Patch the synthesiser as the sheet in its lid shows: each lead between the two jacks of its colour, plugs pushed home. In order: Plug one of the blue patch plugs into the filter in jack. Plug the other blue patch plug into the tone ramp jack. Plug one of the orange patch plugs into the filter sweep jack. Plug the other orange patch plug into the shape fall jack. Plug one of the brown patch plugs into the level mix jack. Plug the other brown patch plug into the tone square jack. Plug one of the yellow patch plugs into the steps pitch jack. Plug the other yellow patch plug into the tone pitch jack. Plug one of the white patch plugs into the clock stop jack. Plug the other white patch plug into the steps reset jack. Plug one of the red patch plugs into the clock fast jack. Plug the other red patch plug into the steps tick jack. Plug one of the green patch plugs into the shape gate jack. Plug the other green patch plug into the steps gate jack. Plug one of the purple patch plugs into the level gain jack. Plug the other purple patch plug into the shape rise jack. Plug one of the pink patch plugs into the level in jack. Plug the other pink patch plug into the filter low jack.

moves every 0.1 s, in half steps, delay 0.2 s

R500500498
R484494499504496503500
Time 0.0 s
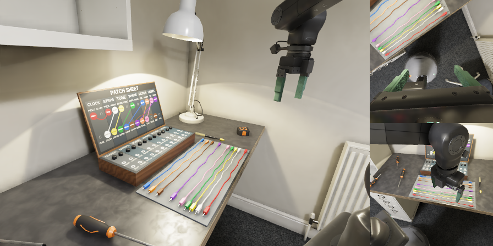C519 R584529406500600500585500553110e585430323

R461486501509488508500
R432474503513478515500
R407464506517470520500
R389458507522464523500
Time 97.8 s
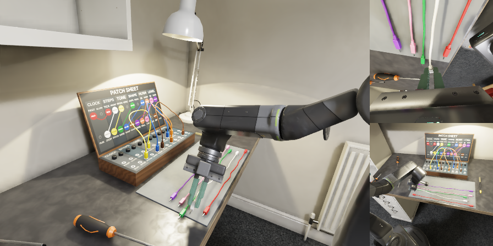C519 R509595358472586458595518473010e576507317

R500440508550464514500
R498440510550464514500
R496442511550464514500
R488452522548464513500
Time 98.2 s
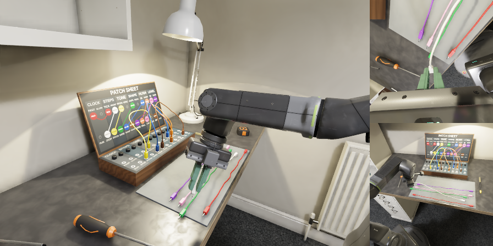C519 R509582360471594484595531508010e587506306

R475464534548464513500
R454488558550464514500
R436508577550464514500
R421522593550464514500
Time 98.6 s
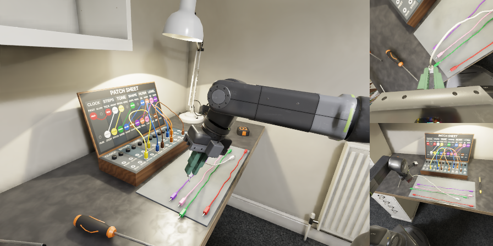C519 R504573366462592509584530544010e596506300

R414530599550464516500
R411532601550464516500
R412532599548466515500
R409528592539472512500
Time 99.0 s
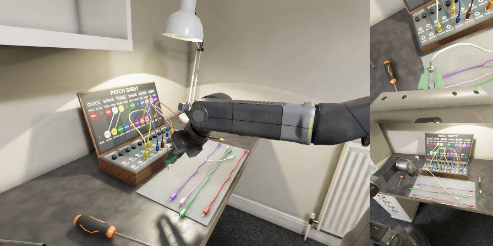C519 R487578385448580528565516574010e586506307

R409526582527482507500
R421520560513492505500
R442514538
R470506517502500502500
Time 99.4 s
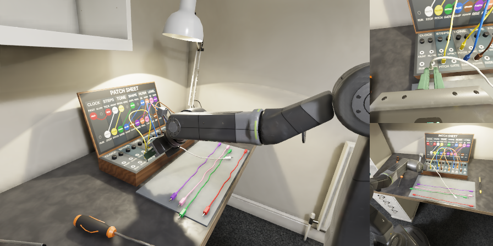C519 R468584403437568537550500587010e568509319

hold
R502498500
hold
hold
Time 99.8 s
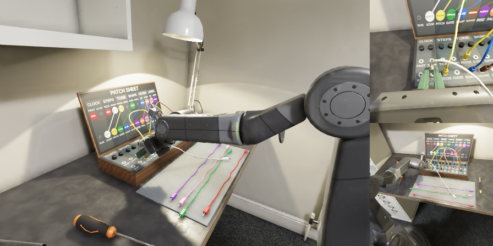C519 R462585407436567537550499587010e561511324

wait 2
R502504500498500500500
R504512501
R504516501
R502516500
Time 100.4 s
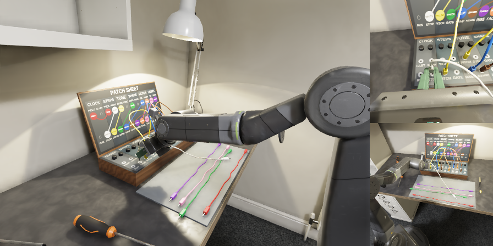C519 R462585407436567537550500587010e561511324

hold
hold
hold
R500516500498500498500
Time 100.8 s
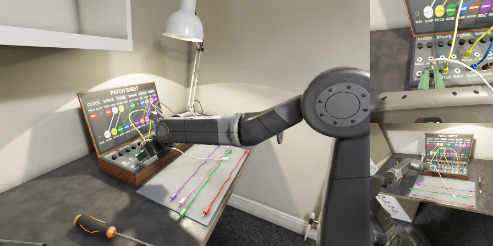C519 R463588407436567537550500587010e560511325

R500528500497500495500
R500532500
R500534500497500495500
R498528500
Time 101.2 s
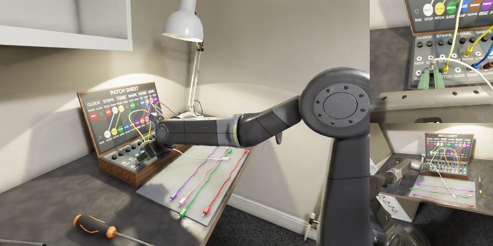C519 R463590407436568536550500587010e559512325

hold
hold
hold
R500514500497500495500
R500502500496500497510
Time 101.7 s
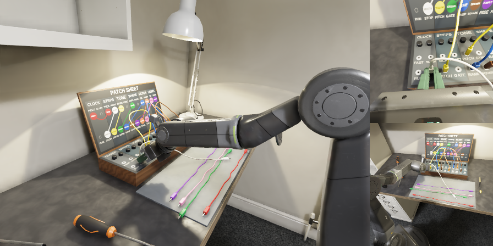C519 R463590407436567537550500587010e559512326

R500500500498500498507
hold
hold
R505496497
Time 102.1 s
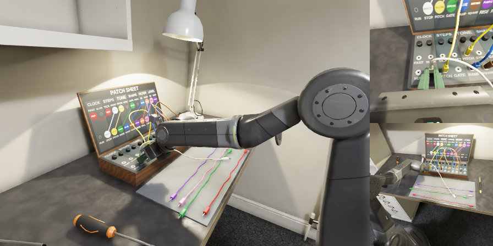C519 R463590407436568537550500587013e559512325

R518480489
R538464483498498498500
R564456486498494487500
R586460496497490475500
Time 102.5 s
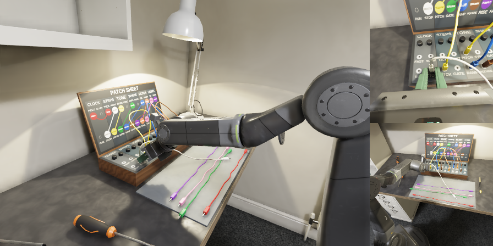C519 R465588406437568536550500587017e560511324

R593478516493486460500
R591498534491482449500
R589510544491478443500
R589510546491478443500
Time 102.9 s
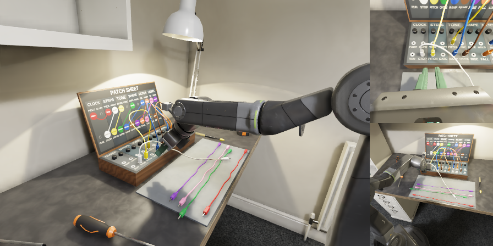C519 R482582407450582529541493591017e569509321

R589508546493480444500
R591506546493480444500
R591504546493478444500
R591504546493478444500
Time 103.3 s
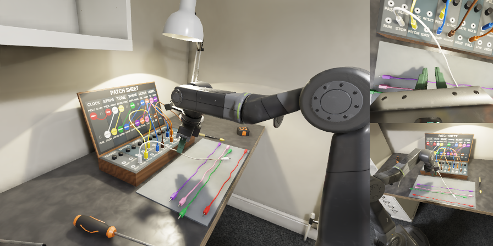C519 R501584417483597519522485596017e564511329

R592502548493480444500
R592502548493480444500
R589506548493480444500
R585514545493478444500
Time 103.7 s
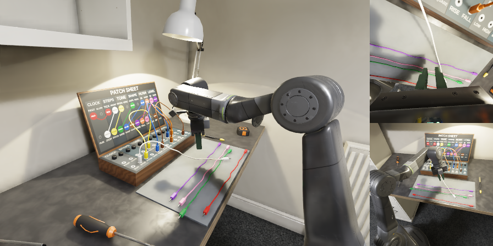C519 R520584427520597513501486599017e557516340

R572536538492480446500
R557556529493482450500
R537560517495486462500
R519550508496490477500
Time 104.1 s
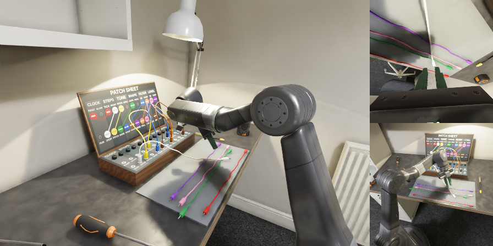C519 R536589436554583513483496598017e551522349

R506528501500496490500
hold
hold
R502500498500500500500
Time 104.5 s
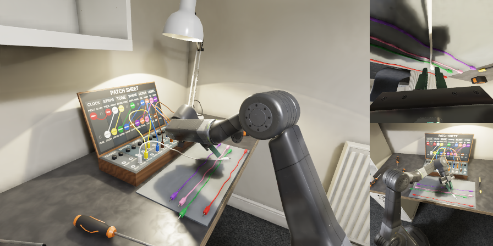C519 R540598437565575515477501597017e547527354

R504500501
R516502503500498500500
R531504508
R539508510502496500500
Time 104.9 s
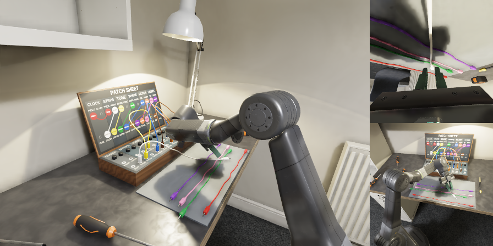C519 R540598438565575515476501597017e547527354

R537514509
R531520506
R524522505
R512514502
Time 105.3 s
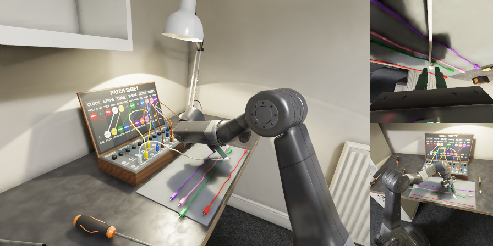C519 R548601440565574517475500597017e550525354

hold
R502500498
R502500498500500498483
hold
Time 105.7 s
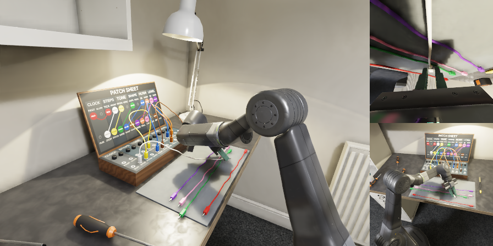C519 R550604440565574517474500597017e551525355

R500500498500500500500
hold
hold
hold
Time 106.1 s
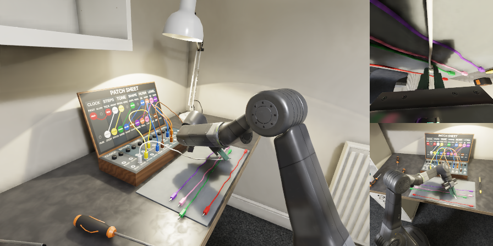C519 R550604440565574517474500597010e551526355

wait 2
R496486497502504513500
R491470496503510525500
R485450495507516540500
R479438494507518550500
R477428493507520556500
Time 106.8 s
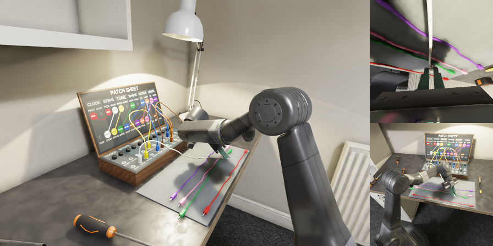C519 R549601440559579516478497597010e553524353

R474426495507522556500
R473426495507522556500
R473426495507522558500
R474424495509522559500
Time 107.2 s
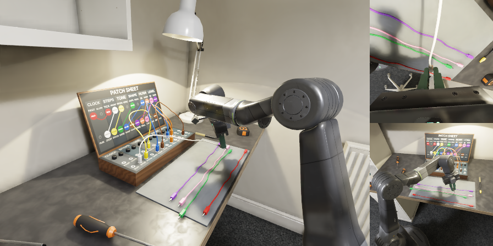C519 R544587439527595514496486599010e562517346

R469426492509522559500
R450440484507522558500
R428462474507520556500
R406496459507518548500
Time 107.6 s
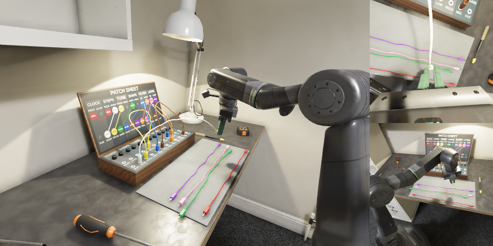C519 R538572438488597519519484597010e572512338

R392526448505516540500
R384542445504512533500
R384546445504512531500
R386546445504512531500
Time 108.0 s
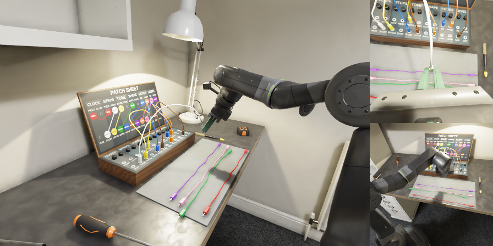C519 R519569430458586527537490592010e575509328

R386546449504510529500
R382542469505508525500
R379536493504506519500
R383526524502504511500
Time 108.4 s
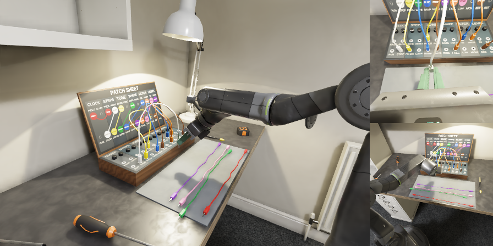C519 R495579420442574534547497588010e574508323

R394516545
R416510545
R441506533
R470502517
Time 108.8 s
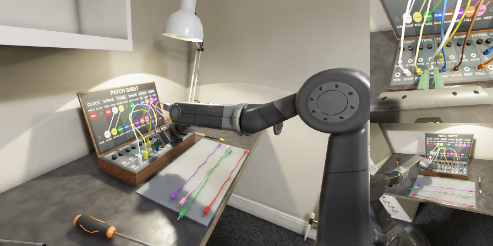C519 R470584423437568537550500586010e560513331

hold
hold
hold
hold
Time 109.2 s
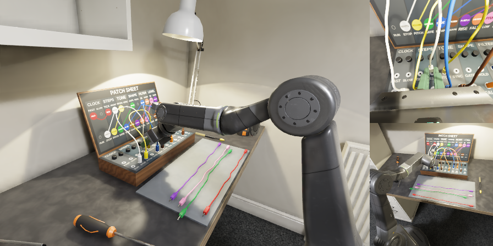C519 R462585428437568537550500587010e554516336

hold
R502498500500500502500
hold
hold
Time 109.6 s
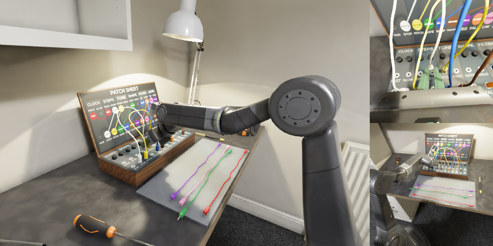C519 R462585427437568537550499587010e554516336

hold
R502504500
R502510500
R502514500
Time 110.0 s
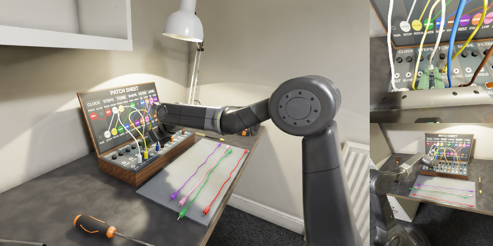C519 R462585428436568537550500587010e554516336

R500514498
R500510498
hold
hold
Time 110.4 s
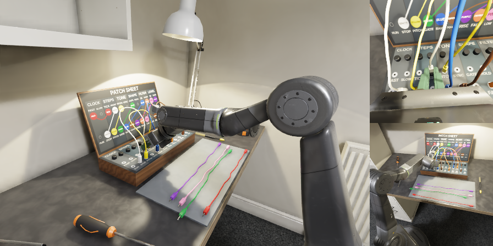C519 R462588428436567537550500587010e553517337

hold
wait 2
R500512500498500498500
R500524500496500497500
R500528500497500495500
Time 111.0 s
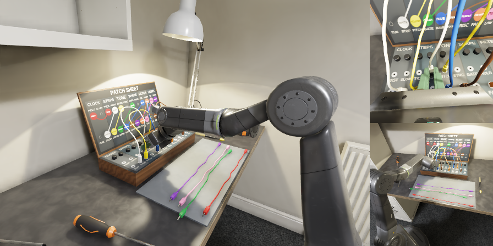C519 R462589428436567537550500587010e553517337

R500532500
R500526500
hold
hold
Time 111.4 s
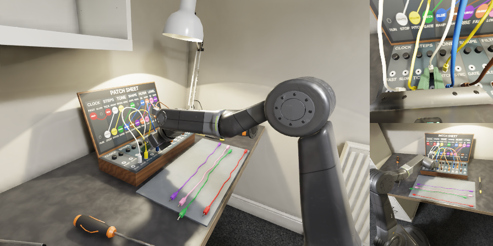C519 R462591428436568537550500587010e552517338

R500514500496500497500
R500504500498500500510
R500500500500500500507
hold
hold
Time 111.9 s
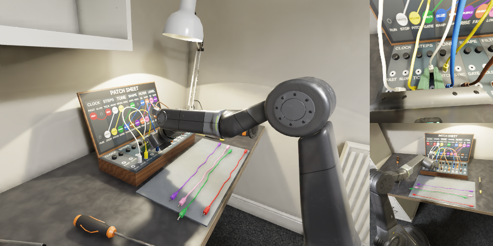C519 R462591428436567537550500587010e553517337

R505496497498500498500
R527486485494500489500
R551476467488500479500
R574470443478504467500
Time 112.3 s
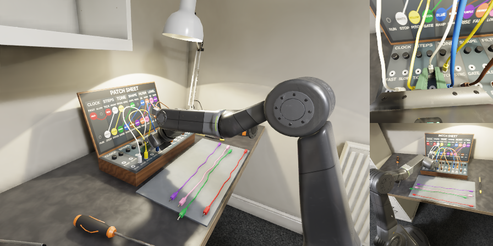C519 R463591428437569536550500587017e553517337

R583478420471512460500
R575500396468522457500
R562526378465530459500
R554538368463534458500
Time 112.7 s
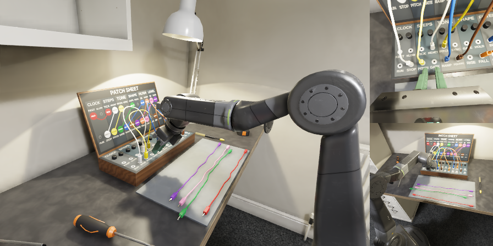C519 R478586414458587526555502584017e559513331

R552536369463536460500
R556526391462540466500
R561516418460544476500
R563504449458548486500
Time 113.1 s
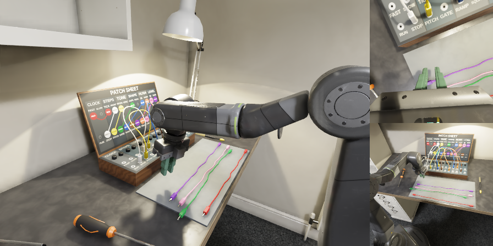C519 R489593388489599508575503566017e561511323

R563496471458552494500
R563492482460552496500
R562492484462552497500
R560490483462552497500
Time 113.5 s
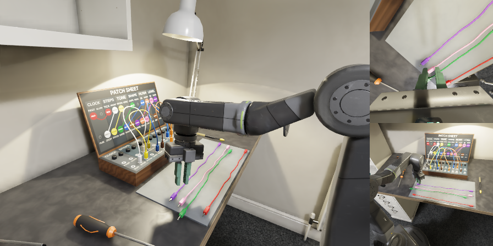C519 R502594378496598482594510534017e564510323

R560490485462552499500
R560490485464552499500
R558492487464550497500
R547504489464550497500
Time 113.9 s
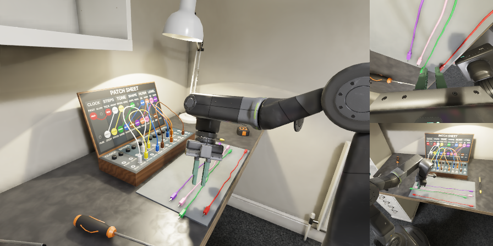C519 R515592375485590458599513493017e570509325

R538520491466546497500
R524532492472538497500
R511536496480526498500
R502524498490514500500
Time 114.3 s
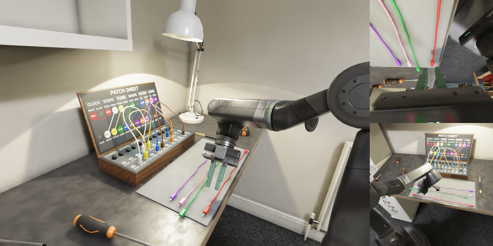C519 R524594373470578445590504457017e575509326

hold
R500500498
hold
R499500496500500500503
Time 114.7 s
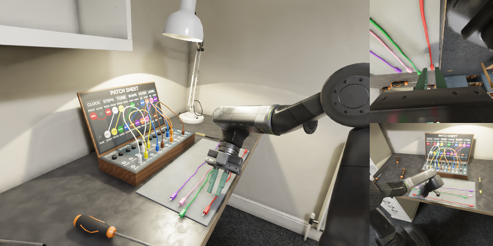C519 R525598373465574443586501448017e574509330

R493502484
R485506471500502498500
R481510464
R481516464
R483522470
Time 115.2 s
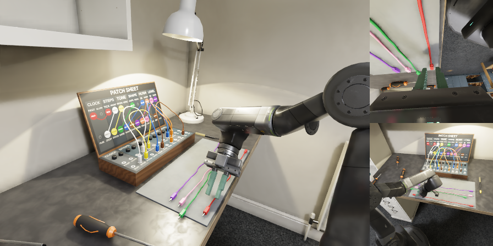C519 R523599370465574443585500448020e575509328

R488524477
R494516489
R499506496
hold
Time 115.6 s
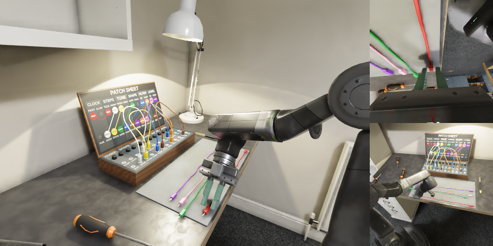C519 R520603363465574443585500448020e574509326

R500498500500500500480
R500500500
hold
hold
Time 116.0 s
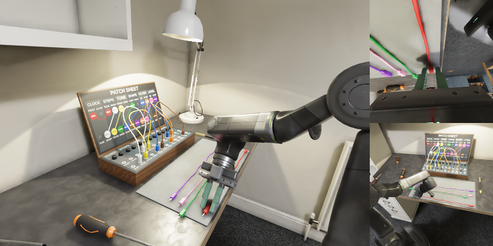C519 R519604363465574443585500447020e574509326

hold
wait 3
R502488500512492502500
R502474502524482505500
R502460502535474509500
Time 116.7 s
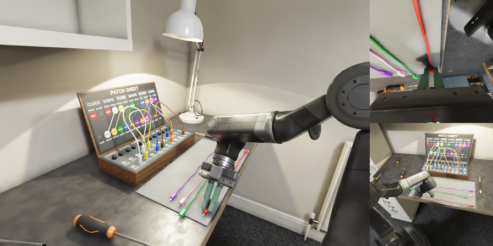C519 R519604363465575443585500448010e574509326

R503452505543468510500
R503444507549464511500
R501442506551462512500
R500442508550462514500
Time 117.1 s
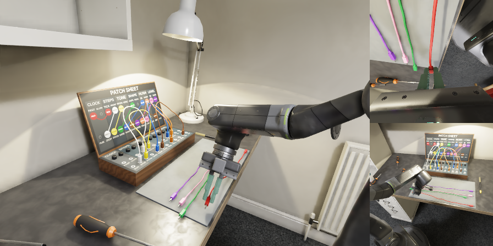C519 R520595364470586459593518469010e579507316

R500440508550464514500
R498440510548464513500
R496442509549462511500
R483450515551462512500
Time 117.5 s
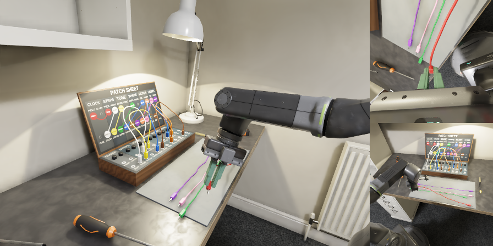C519 R520583366469594484595532505010e590506303

R465462524550464514500
R438486537550464514500
R411508550550464514500
R389522558549464511500
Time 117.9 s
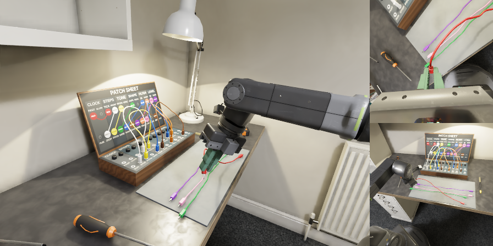C519 R514573370461592509585532542010e599507297

R380530562548464513500
R376532562548464513500
R378530562548464513500
R378528562540470512500
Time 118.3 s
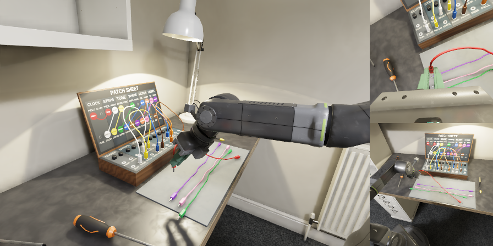C519 R491578382448581528567517572010e589506304

R380524564531478510500
R384520565517488505500
R394514563
R415510551
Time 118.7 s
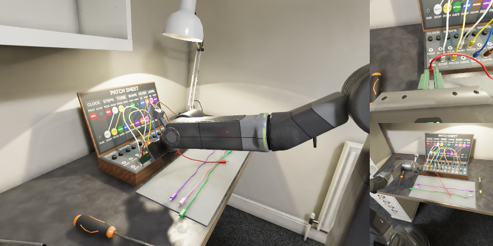C519 R465583395437568537550500587010e570508316

R440508535
R470504519
R493500507
hold
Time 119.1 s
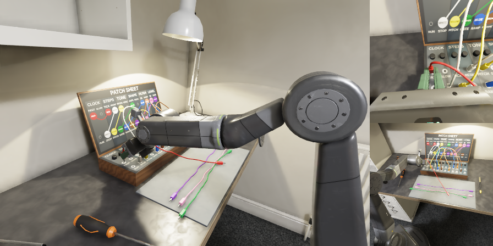C519 R448585404436568537549499587010e553514325

hold
hold
hold
R504504501500500502500
R506510503500502502500
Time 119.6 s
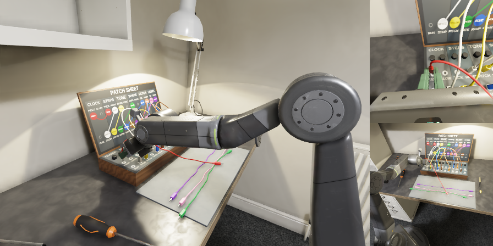C519 R448585405436567537550499587010e552514326

R504516503
R502514500
R502510498
R502508500498500500500
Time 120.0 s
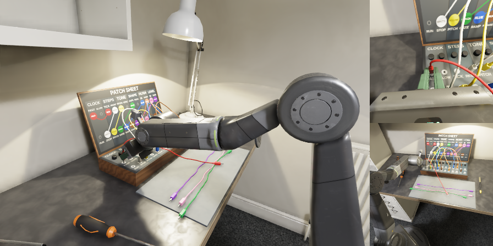C519 R449587405436567537550500586010e551515327

hold
hold
hold
hold
